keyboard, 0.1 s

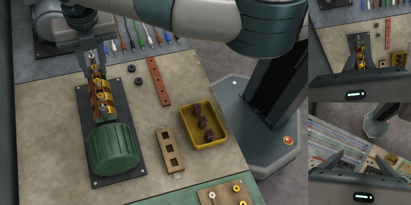R 59 364 834, 0 100 0, 52 0 -85, 128. L -141 609 478, 0 100 -1, 96 0 27, 32. Camera 763, 1 85 53, 100 -2 0

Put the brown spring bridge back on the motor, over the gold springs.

L> r9
